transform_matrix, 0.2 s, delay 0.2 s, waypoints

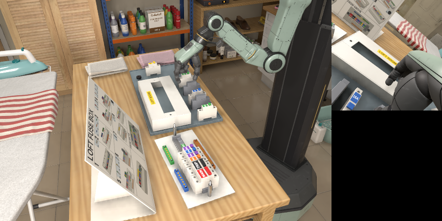R 492 -203 117, 0 0 -100, 93 -37 0, 35, tips 20 19 149, 20 93 150, 8 52 90, -13 48 80. Base. Camera 1196 627 735, -46 -66 -59, -80 60 -5
matrix: 0.367 0.930 0.003 0.492 0.930 -0.367 0.005 -0.203 0.005 0.001 -1.000 0.117; gripper: 0.035; thumb: 0.020 0.019 0.149; index: 0.020 0.093 0.150; middle: 0.008 0.052 0.090; ring: -0.013 0.048 0.080
base: 0.000 0.000 0.000

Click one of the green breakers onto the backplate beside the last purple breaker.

matrix: 0.379 0.925 -0.001 0.431 0.925 -0.379 -0.003 -0.279 -0.003 0.001 -1.000 0.116; thumb: 0.020 0.018 0.149; index: 0.020 0.094 0.150; middle: 0.007 0.052 0.090; ring: -0.014 0.048 0.078
base: 0.000 0.000 -0.001
